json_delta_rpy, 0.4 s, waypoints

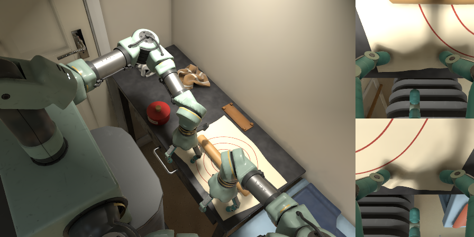R 371 -158 858, -13 -1 -99, -49 -87 7, 81, tips 0 -49 147, 42 25 146, -41 24 147. L 374 54 858, -13 0 -99, 50 -86 -7, 80, tips 0 48 146, 41 -25 146, -41 -24 147. Base. Camera 82 -342 1732, 34 50 -80, 84 -55 2

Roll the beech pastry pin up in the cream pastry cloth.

{"right": {"position": {"x": 2.3, "y": 3.2, "z": -6.7}, "rotation": {"roll": 0.2, "pitch": 0.5, "yaw": 0.0}, "grip": 0.14, "thumb": {"thumb_x": 0.0, "thumb_y": 26.2, "thumb_z": -4.4}, "index": {"index_x": -28.0, "index_y": -16.7, "index_z": -6.1}, "middle": {"middle_x": 27.0, "middle_y": -15.5, "middle_z": -6.2}}, "left": {"position": {"x": 2.2, "y": -3.3, "z": -6.6}, "rotation": {"roll": -0.1, "pitch": 0.6, "yaw": 0.2}, "grip": 0.17, "thumb": {"thumb_x": 0.0, "thumb_y": -24.8, "thumb_z": -4.9}, "index": {"index_x": -26.0, "index_y": 16.0, "index_z": -5.4}, "middle": {"middle_x": 25.3, "middle_y": 14.3, "middle_z": -5.9}}, "base": {"forward": 0.6, "left": 0.0, "turn_left": 0.0}}
